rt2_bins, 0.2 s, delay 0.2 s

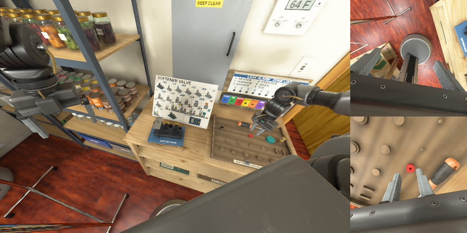R 345 -631 920, 0 0 -100, 99 15 0, 32. L 436 196 1232, -10 11 -99, 25 -96 -13, 110. Head -20 48. Camera 124 -27 1513, 63 -23 -74, -34 -94 0

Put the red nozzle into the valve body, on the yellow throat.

0 129 125 117 128 128 128 181 128 128 128 128 128 128 0 128 128
